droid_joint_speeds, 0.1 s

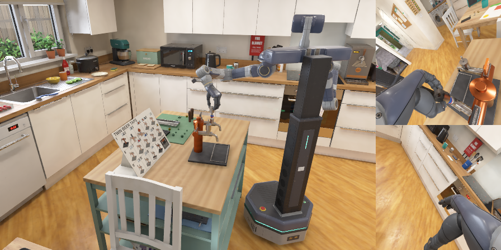R joints 95 24 -44 122 46 -105 -24, 330 -404 256, 0 0 -100, 100 0 0, 96, tips 15 -12 123, 21 106 124, 4 106 125, -13 107 122, -28 104 102. L joints 47 75 73 82 -110 -97 78, 1 597 300, -2 1 -100, 87 49 -1, 26, tips 15 -24 124, 23 -65 125, 7 -65 125, -10 -43 56, -22 -42 51. Torso joints 688. Base. Camera -1458 1060 877, 89 -18 -42, -21 -98 0

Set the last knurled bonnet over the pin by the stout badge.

[0.00, -0.01, 0.00, 0.00, 0.00, 0.00, -0.01, 0.00, 0.000, 0.000, 0.000, 0.000, 0.000, 0.000, 0.000, 0.000, 0.000, 0.000, 0.000, 0.000, 0.000, 0.000, 0.000, -0.02, -0.13, 0.07, -0.01, 0.11, 0.05, 0.08, 0.89, 0.000, 0.000, 0.000, 0.000, 0.000, 0.000, 0.000, 0.000, 0.000, 0.000, 0.000, 0.000, 0.000, 0.000, 0.000, 0.002, 0.000, 0.000, 0.00]
